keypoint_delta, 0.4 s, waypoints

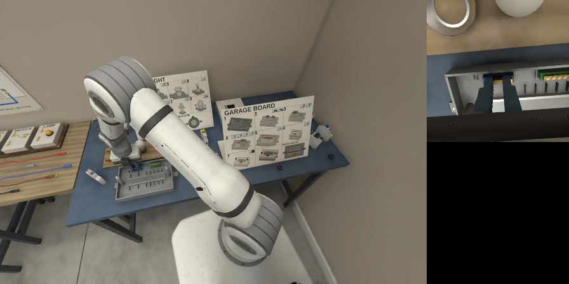R -365 719 406, -1 100 0, 98 1 22, 13. Base. Head -19 53. Camera 759, 0 80 61, 100 0 0

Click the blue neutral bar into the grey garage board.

R500506500502501500502500500
